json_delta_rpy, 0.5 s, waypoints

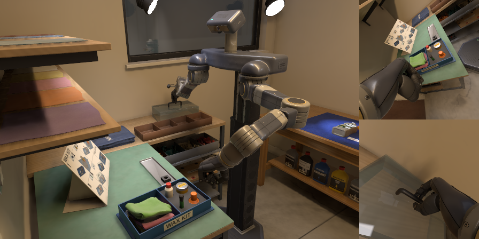R -122 -838 943, 0 0 -100, -13 -99 0, 13, tips 15 32 125, 24 59 126, 6 61 125, -10 40 66, -21 39 60. L 492 439 1067, 0 0 -100, -26 97 0, 0, tips 21 -44 80, 18 -47 124, 6 -44 75, -10 -40 66, -22 -39 59. Base. Camera 955 988 1576, -49 -80 -35, -85 53 -3

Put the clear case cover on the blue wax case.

{"right": {"position": {"x": 0.1, "y": 0.4, "z": -0.2}, "grip": 0.00, "thumb": {"thumb_x": 1.9, "thumb_y": 22.8, "thumb_z": -7.6}, "index": {"index_x": -2.9, "index_y": -14.1, "index_z": -4.7}, "middle": {"middle_x": -0.9, "middle_y": -11.1, "middle_z": -4.2}, "ring": {"ring_x": 0.0, "ring_y": 0.0, "ring_z": -3.0}, "little": {"little_x": 0.0, "little_y": 0.0, "little_z": -3.0}}, "left": {"position": {"x": -0.1, "y": 0.1, "z": 0.0}, "rotation": {"roll": -0.1, "pitch": 0.0, "yaw": 0.0}, "thumb": {"thumb_x": 0.3, "thumb_y": 0.0, "thumb_z": 0.0}, "index": {"index_x": -0.4, "index_y": -0.6, "index_z": -0.2}, "middle": {"middle_x": 0.2, "middle_y": -0.2, "middle_z": 0.5}, "ring": {"ring_x": -0.1, "ring_y": -0.4, "ring_z": 0.6}, "little": {"little_x": 0.0, "little_y": -0.1, "little_z": 0.0}}, "base": {"forward": 0.0, "left": 0.1, "turn_left": 0.0}}
